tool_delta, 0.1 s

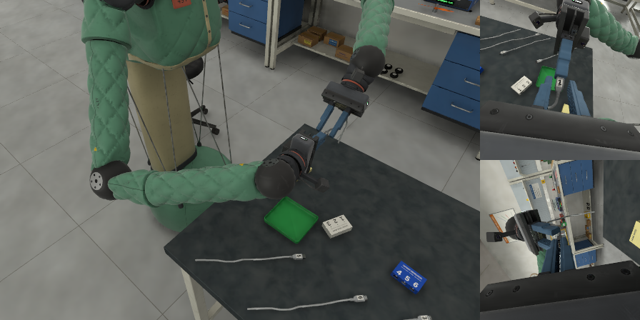R 206 582 637, 62 13 77, -8 99 -10, 4. L 226 575 663, -52 58 -63, -78 -1 63, 27. Camera 824, 0 72 69, 100 0 0

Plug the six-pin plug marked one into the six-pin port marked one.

R500500500500500500496 L500500500
